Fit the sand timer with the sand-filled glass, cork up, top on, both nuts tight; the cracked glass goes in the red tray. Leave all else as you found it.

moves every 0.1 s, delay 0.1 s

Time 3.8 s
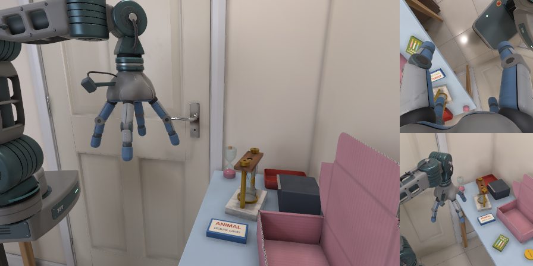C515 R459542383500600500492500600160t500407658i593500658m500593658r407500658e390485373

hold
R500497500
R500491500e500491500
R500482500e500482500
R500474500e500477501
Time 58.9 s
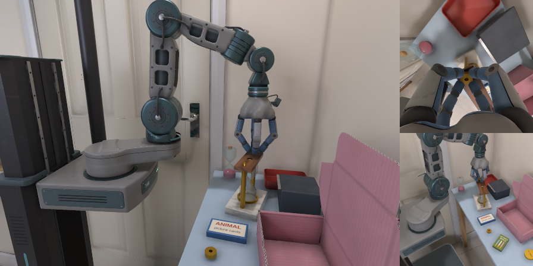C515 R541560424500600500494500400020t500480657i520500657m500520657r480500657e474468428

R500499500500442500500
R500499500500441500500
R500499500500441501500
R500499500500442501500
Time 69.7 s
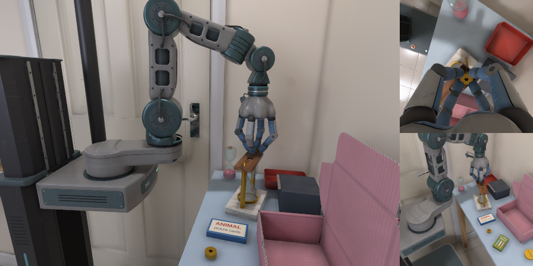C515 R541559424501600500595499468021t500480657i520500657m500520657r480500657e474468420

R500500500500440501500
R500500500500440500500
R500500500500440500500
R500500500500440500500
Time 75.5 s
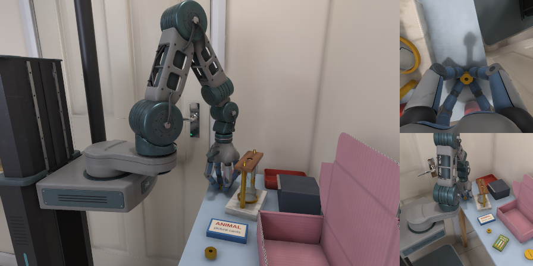C515 R518599437500600500476500597025t500478657i522500657m500522657r478500658e487472415

R500491500t500478500i523500500m500522500r477500499e492500488
R499481498t500470500i531500500m500530500r469500499e485497483
R500472499i523500500r476500500e479494478
R500462498t500488500i513500500
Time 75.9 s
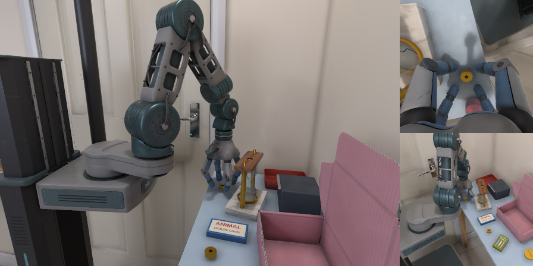C515 R518593437500600500478500597076t500451657i547500658m500547658r453500657e481471408

R499454496i505500500r495500500
R499448495500501501500
R499446494500502501500
R502447490500507501500
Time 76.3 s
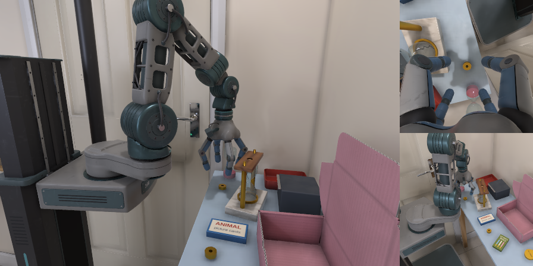C515 R517573435500600500479500598091t500445657i555500657m500555657r445500657e468468396

R507451485500514501500
R513457479499524501500
R519465474499534501500
R523474470500542500500
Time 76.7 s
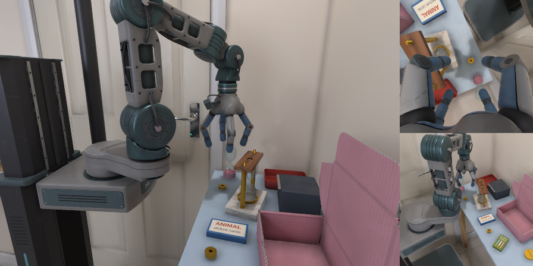C515 R521554428500600500504500600091t500445657i555500657m500555657r445500657e462468391

R527482467500549500500
R526491469500551501500
R522500475499550501500
R515508482499546500500
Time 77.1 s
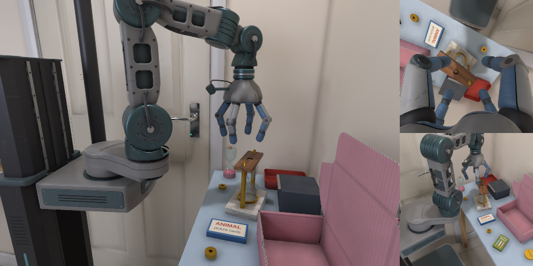C515 R531547415500600501568500574091t500445657i555500657m500555657r445500657e465468393

R509515489499540499500
R504518494500529499500
R502516498500514500500
R500511500
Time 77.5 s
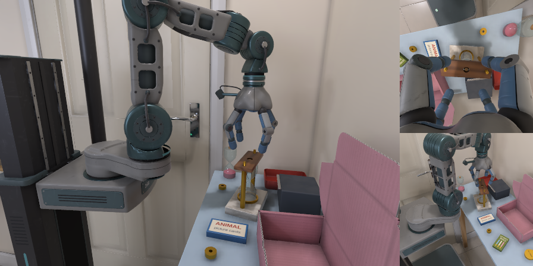C515 R535553411500600500595500531091t500445657i555500657m500555657r445500657e468468394

hold
R500501500
hold
hold
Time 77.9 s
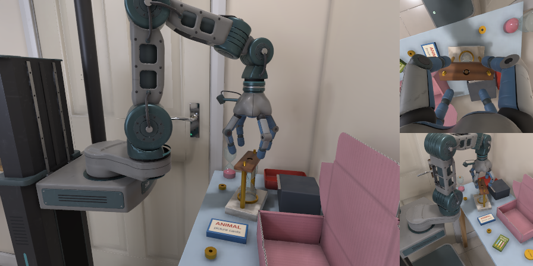C515 R534555411500600500595500531091t500445657i555500657m500555657r445500657e468468395

R500504500
R500509500
R500514500
R500516499
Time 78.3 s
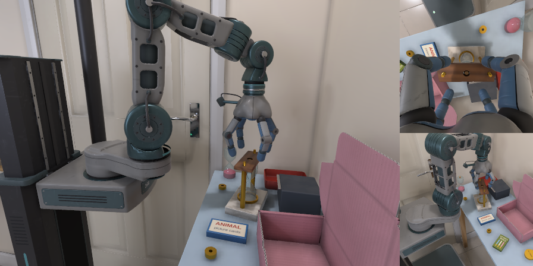C515 R535559411500600500595500531091t500445657i555500657m500555657r445500657e469468395

R500514499
R499510500
R500505500
hold
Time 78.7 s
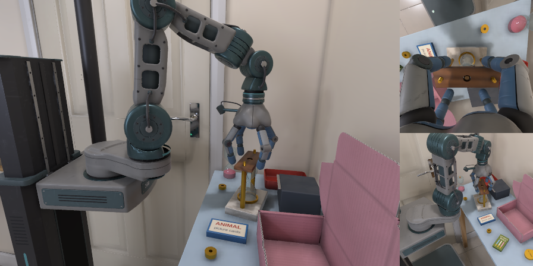C515 R534563411500600500595500531091t500445657i555500657m500555657r445500657e471468395

R500500500
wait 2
Rt500505500i495500500m500495500r505500500
hold
Rt500505500i495500500m500495500r505500500
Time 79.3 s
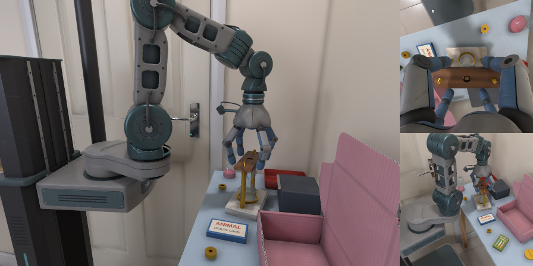C515 R534563411500600500595500531085t500448657i552500658m500552657r448500657e471468395

Rt500505500i495500500m500495500r505500500
Rt500505500i495500500m500495500r505500500
Rt500505500i495500500m500495500r505500500
Rt500505500i495500500m500495500r505500500
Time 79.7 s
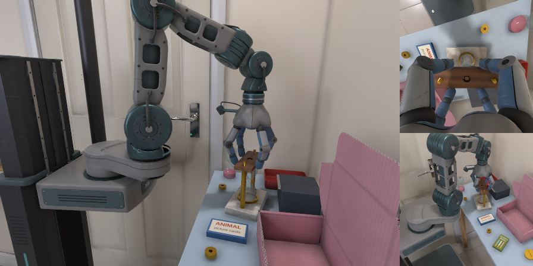C515 R534563411500600500595500531075t500453657i547500658m500548657r452500657e471468395

Rt500501500i497500500m500497500r503500500
Rt500504499i492500498m500492498r508500498
Rt500507498i488500497m500488497r513500497
R500497500t500508498i487500497m500487497r513500497e499500496
R500493500
R500489500
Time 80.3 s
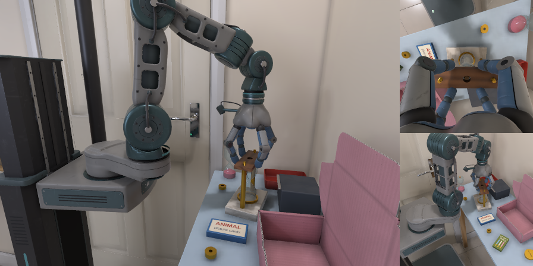C515 R535563411500600500595500531071t500455657i545500657m500546657r455500657e471468395

R500487500
R500487500r510500498
R500488500
R500492500
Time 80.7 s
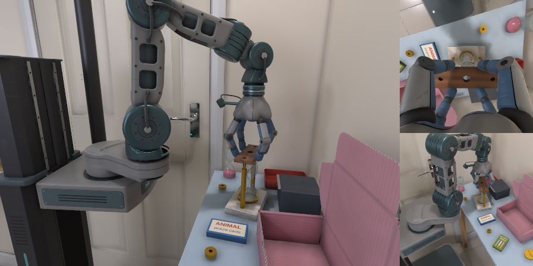C515 R534557411500600500595500531070t500456657i544500657m500545657r455500657e469468394

R500496500
hold
hold
hold
R501495500
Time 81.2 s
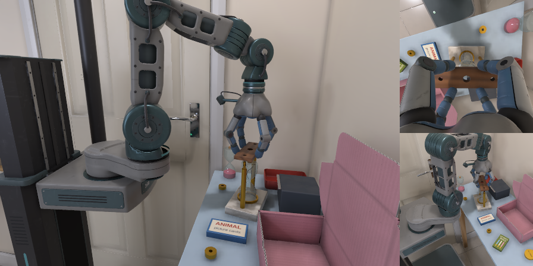C515 R534556411500600500595500531070t500456657i544500657m500545657r456500657e468468394

R503491500
R510490500
R519492500
R529495499
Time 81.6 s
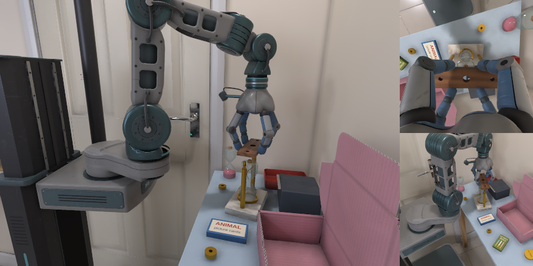C515 R537552411500600500595500531071t500455657i544500657m500545657r455500657e469468394

R537499499
R543506500500498499500
R546514500500496499500
R545522500500494499500
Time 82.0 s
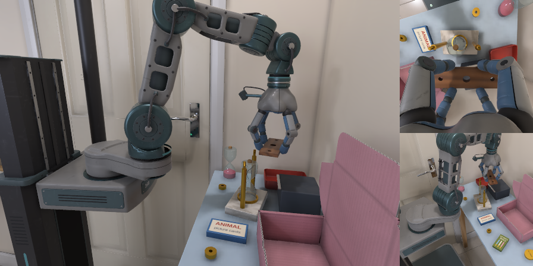C515 R553553410499600500595500532071t500455657i544500657m500545657r455500657e482470398

R542529501500492499500
R535535501500490499500
R527538501500490499500
R517536501500491499500
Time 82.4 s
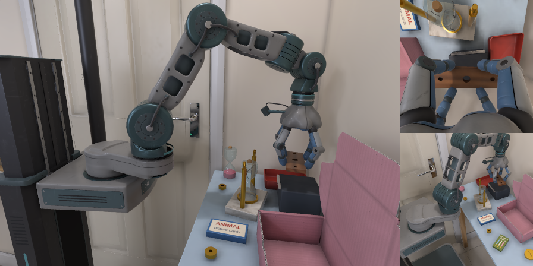C515 R570566411499600500590501544071t500455657i544500657m500545657r455500657e501477401

R509532501500492498500
R504525501
R501518500500498499500
R500511500
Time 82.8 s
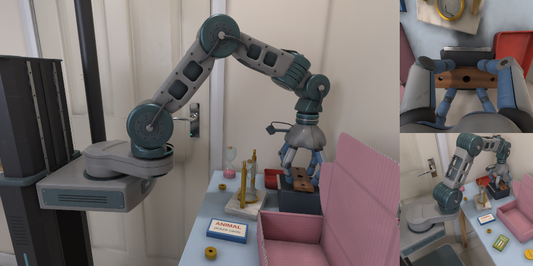C515 R573578411500600500586500551071t500455657i544500657m500545657r455500657e508483402

R499507500
hold
R499502500
hold
